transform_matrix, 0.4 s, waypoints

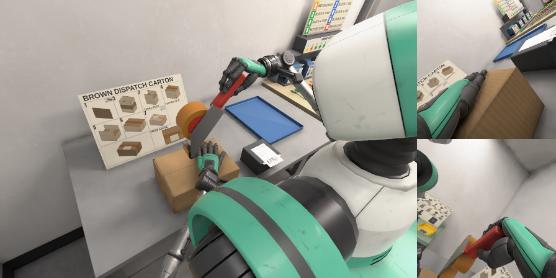R 423 -64 387, 7 76 -65, 5 65 76, 16, tips 18 30 124, 24 61 126, 8 61 125, -10 43 56, -22 42 51. L 420 -37 49, 35 -24 -91, -73 54 -42, 30, tips 56 -104 74, 26 -144 97, 4 -154 101, -18 -146 96, -40 -123 85. Base. Camera 0 312 692, 59 -46 -66, -56 -83 7
right matrix: -0.996 0.050 0.068 0.423 0.084 0.647 0.758 -0.064 -0.007 0.761 -0.649 0.387; gripper: 0.016; thumb: 0.018 0.030 0.124; index: 0.024 0.061 0.126; middle: 0.008 0.061 0.125; ring: -0.010 0.043 0.056; little: -0.022 0.042 0.051
left matrix: -0.589 -0.729 0.349 0.420 -0.808 0.538 -0.239 -0.037 -0.014 -0.423 -0.906 0.049; gripper: 0.030; thumb: 0.056 -0.104 0.074; index: 0.026 -0.144 0.097; middle: 0.004 -0.154 0.101; ring: -0.018 -0.146 0.096; little: -0.040 -0.123 0.085
base: 0.000 0.000 0.000

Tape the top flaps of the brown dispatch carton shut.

right matrix: -0.995 0.054 0.079 0.426 0.095 0.634 0.767 0.034 -0.008 0.771 -0.636 0.383; gripper: 0.001; thumb: 0.020 0.061 0.110; index: 0.021 0.044 0.119; middle: 0.006 0.045 0.116; ring: -0.011 0.042 0.056; little: -0.022 0.042 0.050
left matrix: -0.579 -0.750 0.320 0.422 -0.815 0.540 -0.208 -0.035 -0.016 -0.381 -0.924 0.039; gripper: 0.015; thumb: 0.059 -0.102 0.075; index: 0.020 -0.136 0.105; middle: 0.006 -0.151 0.105; ring: -0.018 -0.145 0.097; little: -0.039 -0.122 0.085
